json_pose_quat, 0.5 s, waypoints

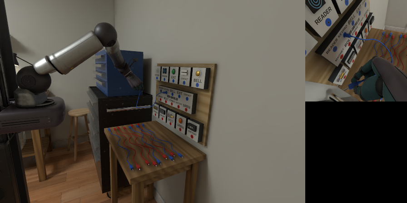R 645 226 296, 59 42 -69, 20 -90 -37, 0, tips 5 41 123, 19 57 127, 7 45 63, -10 43 56, -22 42 51. Base. Camera 200 -785 456, 46 86 -23, 89 -46 4
{"arm": {"position": [0.645, 0.226, 0.296], "rotation": [0.215, -0.919, -0.034, -0.329], "gripper": 0.000, "thumb": [0.005, 0.041, 0.123], "index": [0.019, 0.057, 0.127], "middle": [0.007, 0.045, 0.063], "ring": [-0.010, 0.043, 0.056], "little": [-0.022, 0.042, 0.051]}, "base": [0.000, 0.000, 0.000]}

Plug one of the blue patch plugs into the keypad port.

{"arm": {"position": [0.707, 0.219, 0.383], "rotation": [0.224, -0.904, 0.128, -0.341], "thumb": [0.013, 0.052, 0.120], "index": [0.018, 0.044, 0.122], "middle": [0.007, 0.044, 0.063], "little": [-0.021, 0.042, 0.052]}}
